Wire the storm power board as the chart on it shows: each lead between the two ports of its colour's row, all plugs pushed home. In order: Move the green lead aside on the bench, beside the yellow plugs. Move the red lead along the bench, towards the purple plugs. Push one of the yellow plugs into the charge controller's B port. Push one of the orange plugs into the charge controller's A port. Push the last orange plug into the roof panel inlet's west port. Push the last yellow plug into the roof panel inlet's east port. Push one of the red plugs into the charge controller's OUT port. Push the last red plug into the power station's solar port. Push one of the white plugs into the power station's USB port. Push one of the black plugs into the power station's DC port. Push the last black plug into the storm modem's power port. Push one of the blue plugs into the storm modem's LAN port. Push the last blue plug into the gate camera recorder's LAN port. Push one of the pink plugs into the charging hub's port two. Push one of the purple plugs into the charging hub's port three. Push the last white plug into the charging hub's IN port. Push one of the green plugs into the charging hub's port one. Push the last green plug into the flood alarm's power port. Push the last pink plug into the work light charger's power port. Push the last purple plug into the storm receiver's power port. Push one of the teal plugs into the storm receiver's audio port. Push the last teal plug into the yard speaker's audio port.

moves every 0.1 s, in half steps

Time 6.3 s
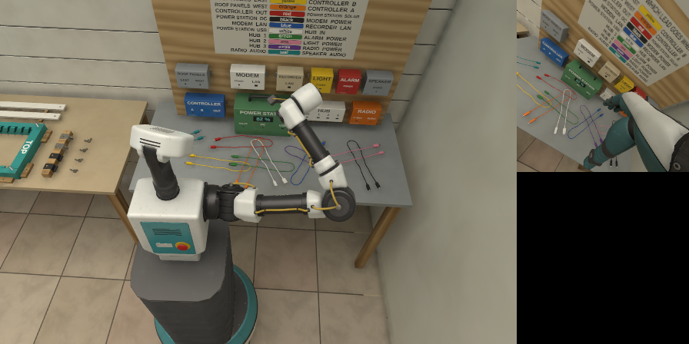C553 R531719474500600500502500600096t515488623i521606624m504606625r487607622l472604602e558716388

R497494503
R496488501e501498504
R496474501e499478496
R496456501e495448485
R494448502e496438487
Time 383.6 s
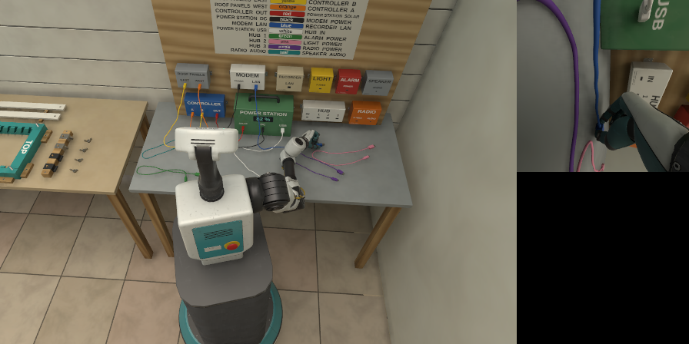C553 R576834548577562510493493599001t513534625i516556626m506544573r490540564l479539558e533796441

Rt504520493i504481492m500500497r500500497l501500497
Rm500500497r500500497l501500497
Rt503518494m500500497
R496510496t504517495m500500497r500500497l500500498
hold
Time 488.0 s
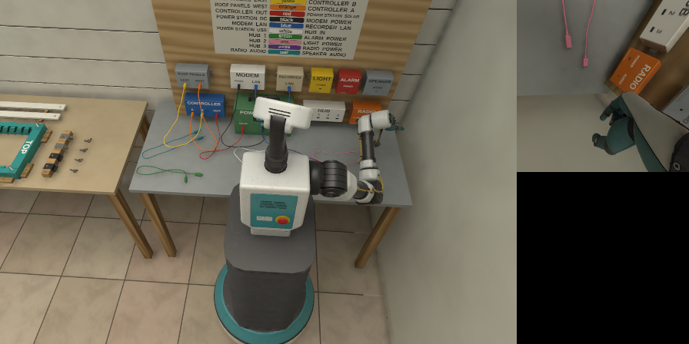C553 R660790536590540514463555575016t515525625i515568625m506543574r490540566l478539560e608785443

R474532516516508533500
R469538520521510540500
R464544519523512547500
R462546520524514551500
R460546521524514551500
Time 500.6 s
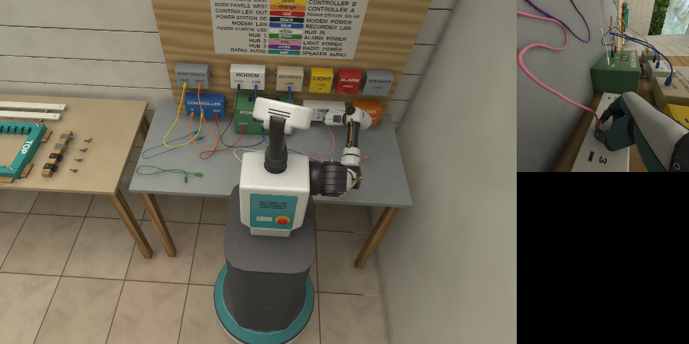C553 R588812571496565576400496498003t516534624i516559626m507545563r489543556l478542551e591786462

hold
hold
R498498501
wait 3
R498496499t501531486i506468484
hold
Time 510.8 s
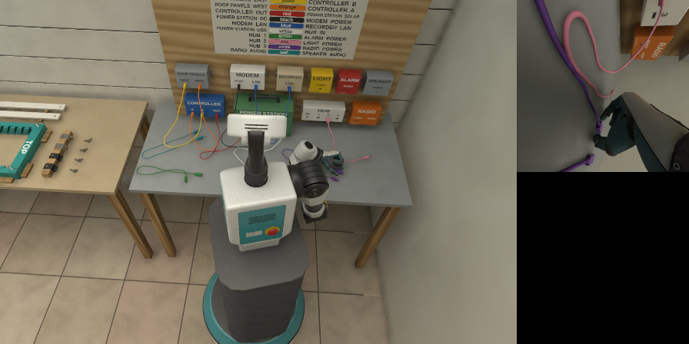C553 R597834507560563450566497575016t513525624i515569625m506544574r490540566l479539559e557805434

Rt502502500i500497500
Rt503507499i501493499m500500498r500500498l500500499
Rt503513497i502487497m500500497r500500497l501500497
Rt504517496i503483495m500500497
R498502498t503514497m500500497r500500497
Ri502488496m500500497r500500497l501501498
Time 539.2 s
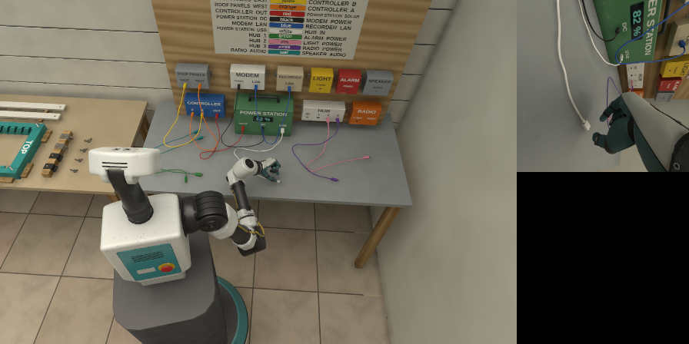C553 R521826491564575484528497596012t515527625i515566625m506543574r490540566l478539559e492802398

R496524498495500480500
R496526500493502480500
R496528500495500480500
R496526500496500486500
R498522498
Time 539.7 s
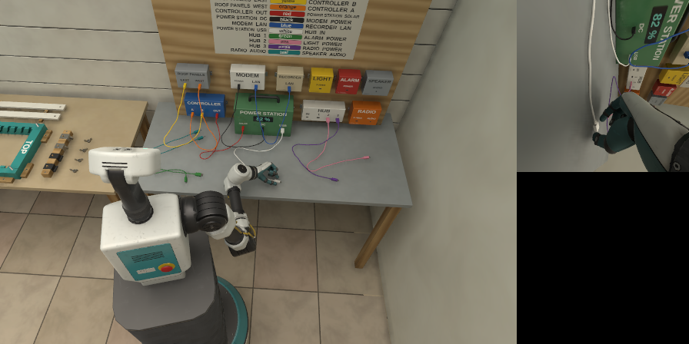C553 R521833491575563480528497596012t515527625i515566625m506543574r490540566l478539559e484805399

hold
R500504498
hold
Rt502506500i500495500
hold
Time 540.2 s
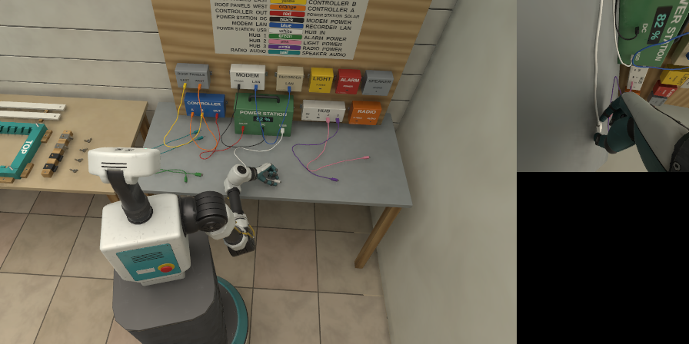C553 R521834491576562480528497596010t513529625i515565626m506543574r490540566l478539559e484805399

Ri501495500
Rt502506500i501493500
Rt502506500i501493500
Ri501492500
Rt501506500i501490499
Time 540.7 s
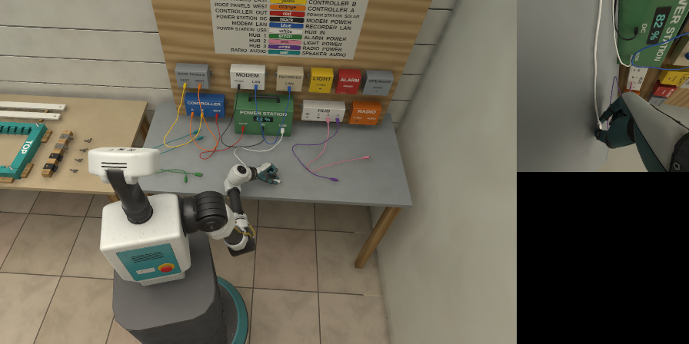C553 R521834492576562480527497596002t514535625i515562627m506543574r490540566l478539559e484805399

R498504496t501502500
Rt502508497i502488496m500500499r500500499
Rt503514494i503482493m500500497r500500497l501500497
Rt503519493i504478491
Rm500500497r500500497
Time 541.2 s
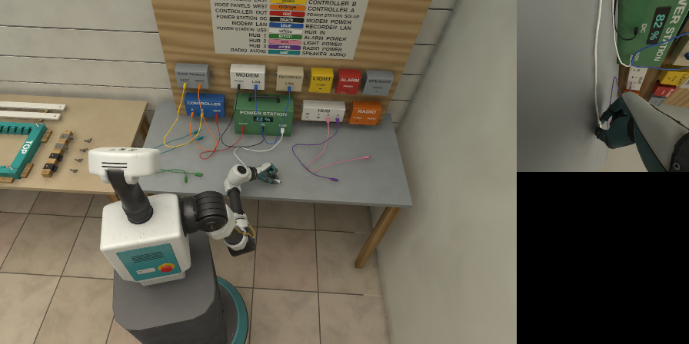C553 R521834492576562481527496596000t514537624i515560627m506543572r490540563l479539557e484805399

Rm500500497r500500497l501501498
Rm500500497l501501498
Rm500500497r500500497l500500498
Rm500500497r500500497l500500498
hold
Rm500500497r500501497l500501498
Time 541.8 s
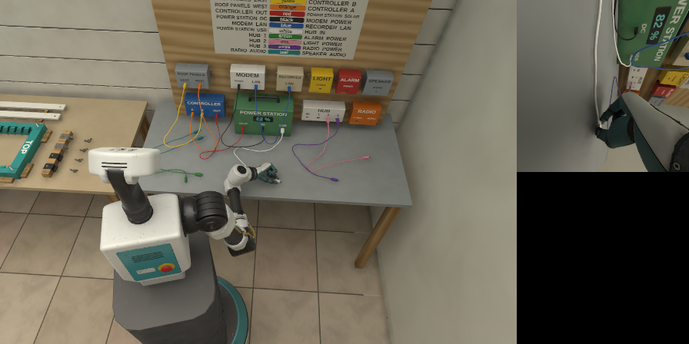C553 R521834492576562481527496596000t514537624i515560627m507544567r491540559l479540553e484805399

R498498496
R498490496m500500497l500501498
R502480496m500501498r499501499
R506472496t502515495i503481493m500501498l500501499
R512468496t501510497i502486496r499501499
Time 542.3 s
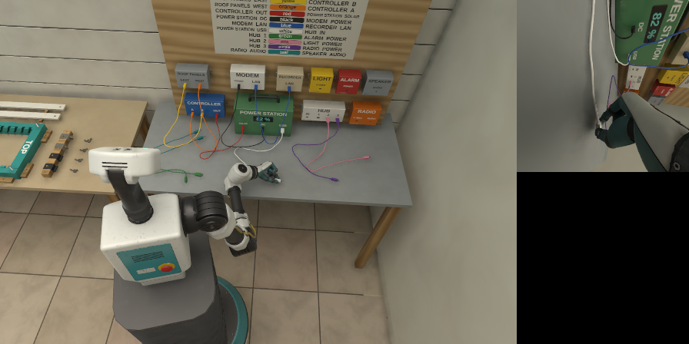C553 R522830491575563480528497596000t514537624i515559627m507545563r490542556l478541551e485804399

R516464493t501508497i502488496r500502499
R516468493r500501500
R508480496t502510497i502489496
hold
hold
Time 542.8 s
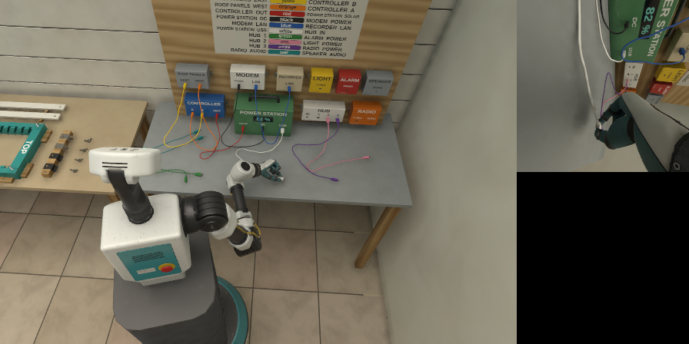C553 R525826490575563480528497596001t514535625i516558626m507545563r490543556l478542551e489803398

hold
hold
R492470500500492500500
R482444503498480500500
R468430507494466500500
R460436509490454502500
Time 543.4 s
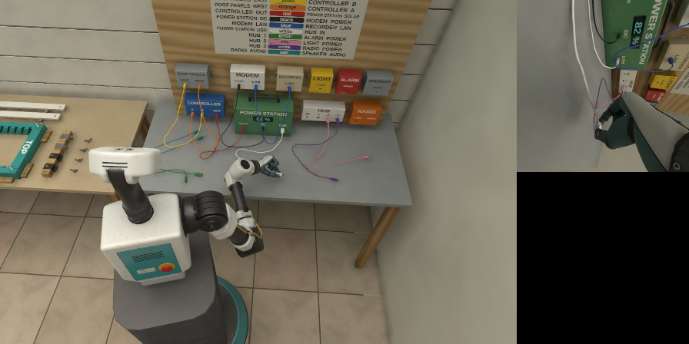C553 R522818491577562488516499599001t514535625i516558626m507545563r490543556l478542551e492803397

R452442514490446502500
R449448518490442500500t502512496i502488496
R447454520490442498500t502514496i502487496
R445454520492442498500t502516495i502485495
R449460518492448498500t503517494i503483494
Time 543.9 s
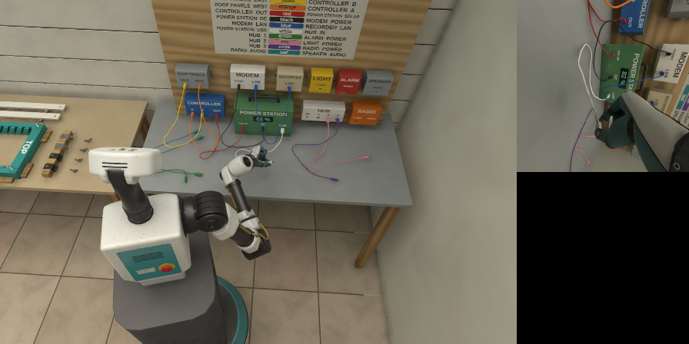C553 R511807496576562517472507596001t514536624i516559626m507545563r490543556l478542551e499800394

R452466516494454498500t503518494i503480493
R460472513494460498500t503519493i503480492
R466476509496468498500
R478484505498482500500t503518493
R490492502t502516495i503483494
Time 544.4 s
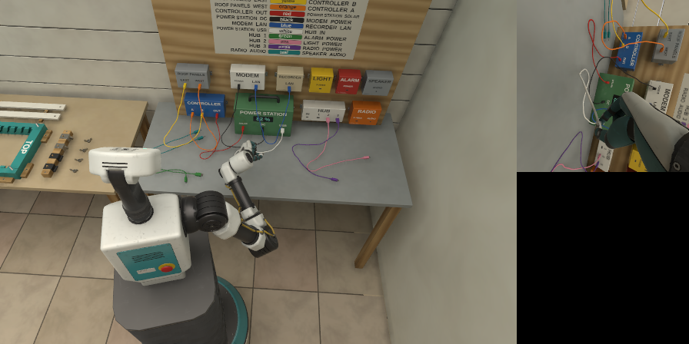C553 R500800501567562540441513580000t514536624i516558626m507545563r490543556l478542551e504797395

R498496500500498500500t502511497i502488496r500501499
R498498500t502509498i502490497
Rt502510497r499500500
Rr500500501
Rl500500501
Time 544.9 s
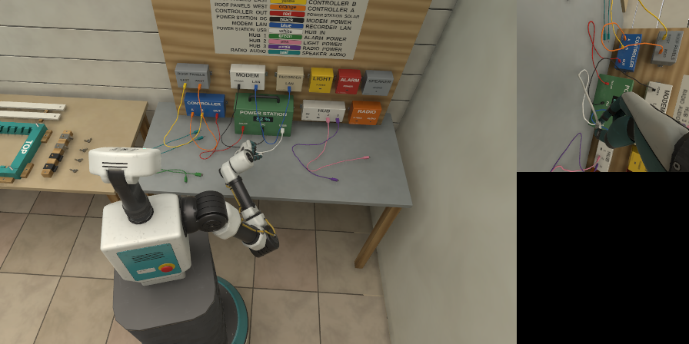C553 R500799501567563541440513579001t514535625i516558626m507545563r490543556l478542551e505797395

B501498499
B506491494
B512480488
B518469482
B523460477
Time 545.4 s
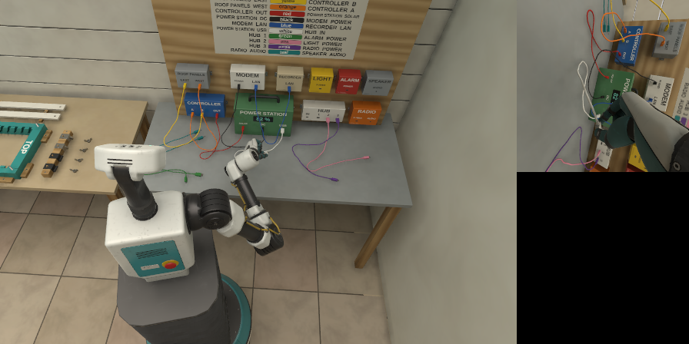C553 R509799503568562539443513581001t514536625i516559626m507545563r490543557l478542552e512796398

B528452471
B532445467
B533442466
B534440465
B534439464
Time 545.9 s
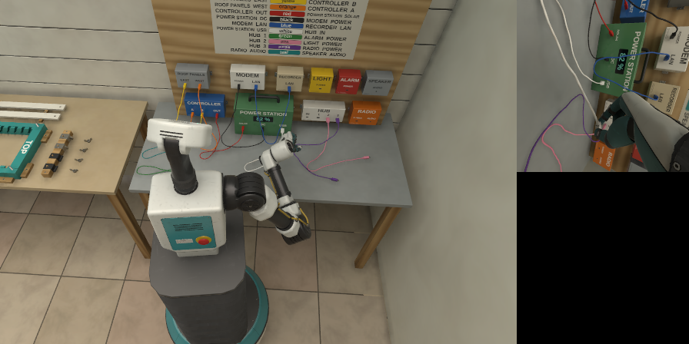C553 R544800513571563532451513586001t514536625i516558626m507545563r490543557l478542552e539796408

B533442465
B530447468
B527453472
B523460477
B517470483
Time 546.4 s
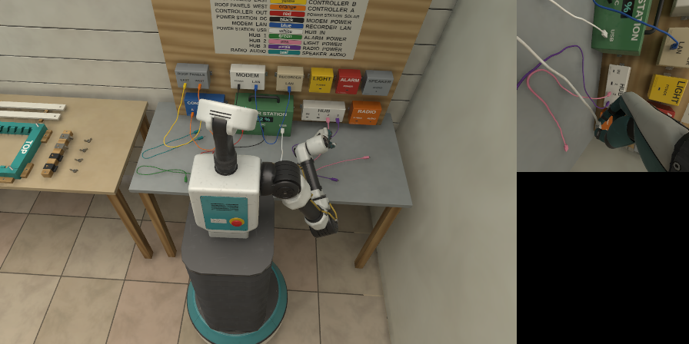C553 R586800518574563523461512591001t514536625i516558626m507545563r490543557l478542552e564797415

B511481489
hold
hold
hold
B500499500
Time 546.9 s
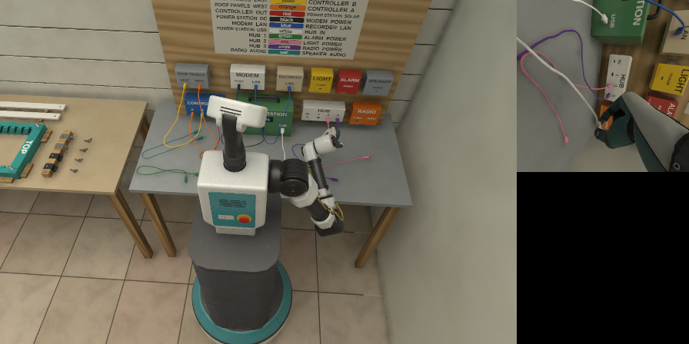C553 R592799518575562521463512592001t514536625i516558626m507545563r490543557l478542552e568797416

hold
hold
hold
hold
hold
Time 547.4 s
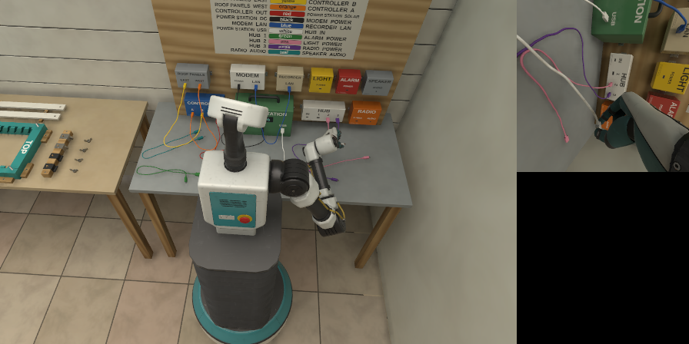C553 R593799519575563521463513592001t514536625i516558626m507545563r490543557l478542552e569797416

hold
R485498517501486502500
R472500536499470504500
R457500556500454506500
R447500565500446508500t502513496i501488496
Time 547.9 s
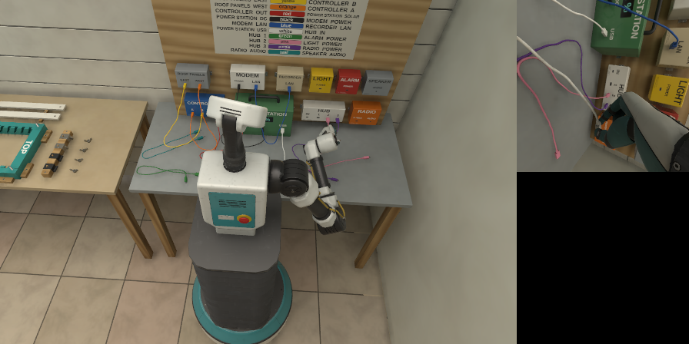C553 R588800525569564534447512584001t514536625i516558626m507545563r490543557l478542552e570796418

R442502569502440508500t503514495i502487495r500500499
R440504569503436510500t503516495i502485495l501500499
R439508567504434511500t503517494i503483494
R442514562504436513500t503519493i503481493
R442524556507436515500i503480493
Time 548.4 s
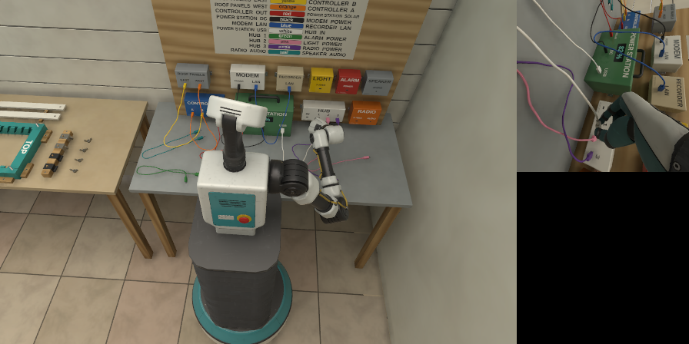C553 R573802543537568564411505546000t515536624i516559626m507545563r490543556l478542551e574793429

R448532554509438516500
R458536561509448514500
R470532572508462512500
R480524571507478508500
R486514561504488505500
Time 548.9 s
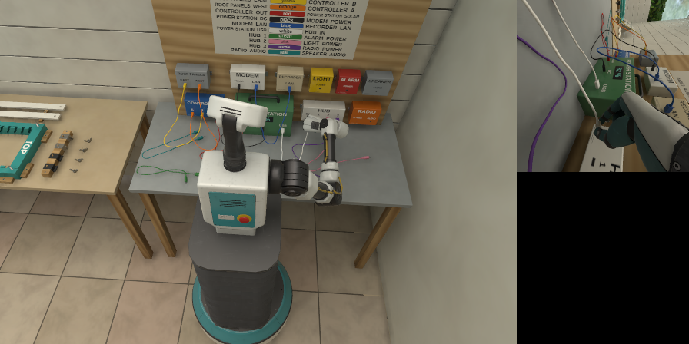C553 R563811560502565576401493509000t515537624i515559627m507545563r490543556l478542551e568791447

R492506536
R495498512
Rt502516494i503482493
Rt501511497i502488496
Rt501509497i502489496
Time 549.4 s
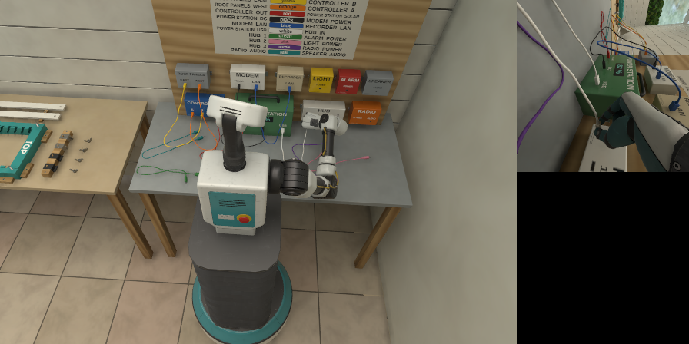C553 R562812565500564577401492507001t515536624i516558626m507545563r490543556l478542551e566790452

Rt501510497i502490497
Rl500500501
hold
hold
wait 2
R501496496
